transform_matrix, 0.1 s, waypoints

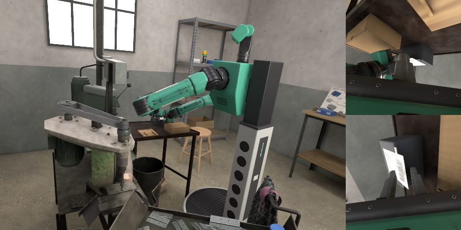R 717 69 273, 86 -13 -50, -50 5 -87, 28. L 606 203 318, 39 -59 -70, 83 56 -1, 0. Base. Camera -765 1164 836, 75 -60 -27, -60 -79 9
right matrix: -0.135 -0.497 0.857 0.717 -0.991 0.048 -0.128 0.069 0.023 -0.867 -0.498 0.273; gripper: 0.028
left matrix: -0.394 0.831 0.393 0.606 0.582 0.557 -0.593 0.203 -0.711 -0.005 -0.703 0.318; gripper: 0.000
base: 0.000 0.000 0.000

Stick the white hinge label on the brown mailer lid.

right matrix: -0.147 -0.494 0.857 0.719 -0.989 0.057 -0.137 0.068 0.019 -0.867 -0.497 0.281; gripper: 0.016
left matrix: -0.396 0.831 0.391 0.606 0.582 0.557 -0.593 0.203 -0.711 -0.007 -0.704 0.319
